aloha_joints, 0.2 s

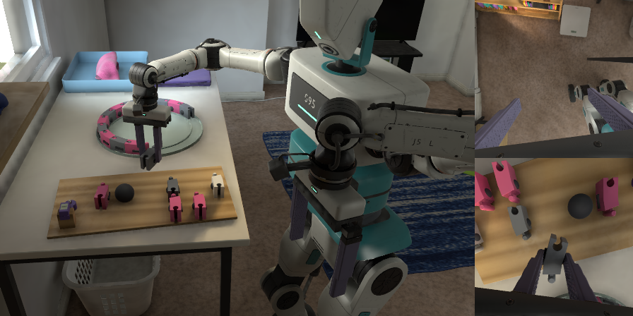R joints 76 61 -74 98 -96 95 -20, 465 -340 102, -1 0 -100, 83 -56 -1, 38. L joints 2 119 16 122 124 -89 35, 319 353 276, 0 0 -100, 0 -100 0, 128. Torso joints 371. Base. Camera 663 817 821, -33 -78 -53, -93 36 3
[0.040, 2.072, 0.271, 2.124, 2.156, -1.550, 0.607, 1.00, 1.318, 1.061, -1.284, 1.718, -1.676, 1.654, -0.343, 0.30, 0.371, 0.000, 0.000, 0.000]

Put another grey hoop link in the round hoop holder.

[0.039, 2.072, 0.271, 2.124, 2.155, -1.550, 0.607, 1.00, 1.302, 1.130, -1.271, 1.719, -1.668, 1.644, -0.252, 0.00, 0.371, 0.000, 0.000, 0.000]
